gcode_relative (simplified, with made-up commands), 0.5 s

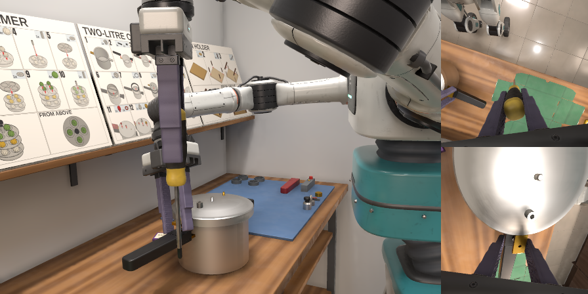R 483 80 123, -21 34 -92, -91 28 31, 42. L 381 330 328, 0 0 -100, -26 97 0, 29. Base. Camera 194 789 412, 26 -95 -16, -97 -26 -3

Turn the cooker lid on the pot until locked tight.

T1 G91 G1 X3.8 Y-1.8 Z-1.0 A0.2 B0.6 C-1.9 S40.4
T2 G91 G1 X0.0 Y0.0 Z0.0 A0.0 B0.0 C0.0 S0.2
